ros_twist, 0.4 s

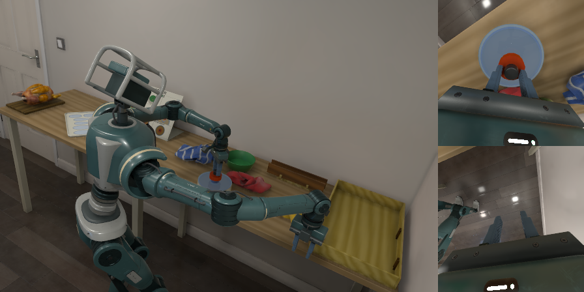R 469 -590 150, -1 0 -100, 44 -90 0, 40. L 477 -3 116, 0 0 -100, 18 98 0, 36. Base. Camera -278 -1100 941, 50 73 -46, 85 -50 13

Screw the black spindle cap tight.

right_twist: {linear: {x: 0.000, y: 0.000, z: 0.000}, angular: {x: 0.00, y: 0.00, z: 0.00}}
right_gripper: {position: 0.040}
left_twist: {linear: {x: -0.001, y: 0.003, z: -0.001}, angular: {x: 0.00, y: 0.00, z: 1.66}}
left_gripper: {position: 0.036}
cmd_vel: {linear: {x: 0.000, y: 0.000}, angular: {z: 0.000}}
